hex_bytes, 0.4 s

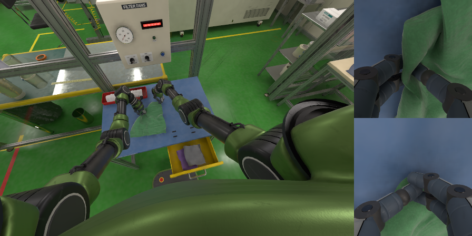R -148 839 600, 0 100 0, 91 0 -41, 0, tips 0 3 142, 12 2 145, -12 3 145. L -276 829 475, 0 100 0, 94 0 -33, 0, tips 0 5 147, 12 -7 148, -12 -6 147. Base. Camera 1654, 0 89 47, 100 0 0

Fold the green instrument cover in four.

800800800800800800FFF8008008008008008008008008008077F4801800800800FFF8007F47F78008107F6800800800800800800
